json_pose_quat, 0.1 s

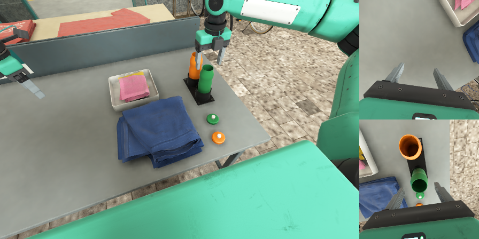R 582 -297 187, -1 -1 -100, 1 -100 1, 82. L 638 330 185, -1 -1 -100, -78 -62 1, 81. Base. Camera 125 -23 540, 55 -18 -82, -32 -95 0
{"right": {"position": [0.582, -0.297, 0.187], "rotation": [0.004, 1.000, 0.006, -0.004], "gripper": 0.082}, "left": {"position": [0.638, 0.330, 0.185], "rotation": [0.005, 0.901, -0.434, -0.001], "gripper": 0.081}, "base": [0.000, 0.000, 0.000]}

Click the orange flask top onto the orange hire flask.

{"right": {"position": [0.552, -0.293, 0.187], "gripper": 0.079}}
